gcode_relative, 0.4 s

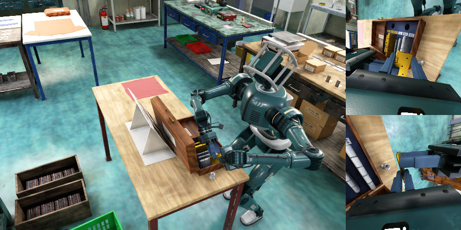R 482 205 151, -3 71 -71, -2 71 71, 8. L 446 224 148, -15 -70 -70, -2 70 -71, 43. Base. Camera 1053 963 1066, -33 -74 -58, -92 40 2

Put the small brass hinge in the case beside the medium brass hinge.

T1 G91 G1 X0.1 Y-1.3 Z0.0 A0.0 B0.0 C0.0 S0.2
T2 G91 G1 X0.1 Y1.9 Z1.4 A0.2 B0.2 C-0.3 S56.5
